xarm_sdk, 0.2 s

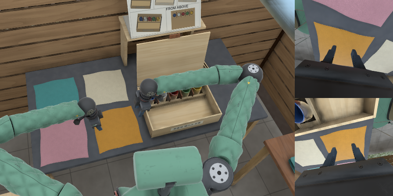R 571 -100 148, 1 21 -98, -100 4 0, 48. L 584 121 98, -1 -21 -98, 100 -4 0, 48. Base. Camera -148 207 1450, 50 -24 -83, -34 -94 7
right.set_servo_cartesian([571.5, -100.3, 148.0, 180.0, 12.0, -92.1])
right.set_gripper_position(368)
left.set_servo_cartesian([584.1, 120.6, 98.3, -180.0, 12.1, 87.9])
left.set_gripper_position(371)
base.move(0.0, 0.0, 0.0)

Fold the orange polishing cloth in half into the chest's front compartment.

right.set_servo_cartesian([576.0, -83.4, 130.5, 179.9, 12.0, -92.1])
left.set_servo_cartesian([583.9, 120.1, 87.7, -180.0, 12.1, 87.9])
left.set_gripper_position(348)
base.move(0.1, 0.1, 0.0)
